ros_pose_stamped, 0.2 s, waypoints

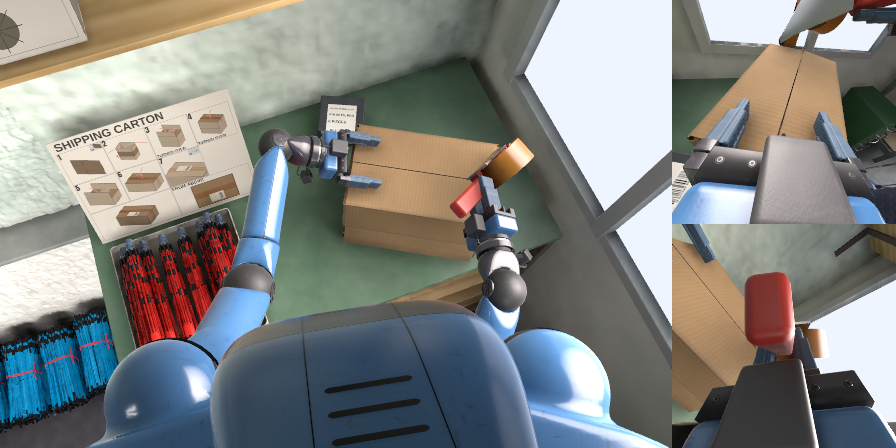R 498 -272 360, 98 3 -19, 18 -44 88, 26. L 619 -76 249, -3 -95 -32, -100 3 0, 94. Base. Camera 12 25 1416, 37 -1 -93, -3 -100 0
right_pose: {position: {x: 0.4983, y: -0.2720, z: 0.3604}, orientation: {x: 0.647, y: 0.417, z: 0.547, w: 0.328}}
right_gripper: {position: 0.0264}
left_pose: {position: {x: 0.6192, y: -0.0759, z: 0.2493}, orientation: {x: 0.567, y: -0.583, z: 0.405, w: 0.418}}
left_gripper: {position: 0.0940}
base: {forward: 0.0000, left: 0.0000, turn_left: 0.000}

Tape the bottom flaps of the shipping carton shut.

right_pose: {position: {x: 0.5268, y: -0.3431, z: 0.3759}, orientation: {x: 0.753, y: 0.229, z: 0.581, w: 0.207}}
right_gripper: {position: 0.0000}
left_pose: {position: {x: 0.6198, y: -0.0765, z: 0.2455}, orientation: {x: 0.574, y: -0.583, z: 0.404, w: 0.410}}
base: {forward: -0.0001, left: 0.0002, turn_left: 0.001}
